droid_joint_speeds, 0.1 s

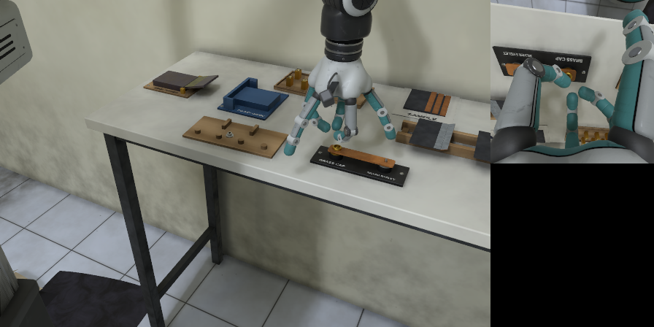R joints 64 57 86 0 38 -82, 321 -537 915, 0 0 -100, 95 31 0, 19, tips 0 -17 133, 96 -31 142, 10 14 133, -10 14 133, -96 -31 142. Torso joints 834. Base. Camera -370 -436 1329, 82 7 -57, 7 -100 -2

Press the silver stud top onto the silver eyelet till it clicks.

[-0.22, -0.42, 0.58, -0.02, -0.13, 0.18, 0.87, 0.000, 0.000, 0.000, 0.031, -0.013, -0.026, 0.000, 0.000, 0.000, 0.000, 0.000, 0.000, -0.040, -0.006, -0.038, 0.000, 0.000, 0.000, 0.00]
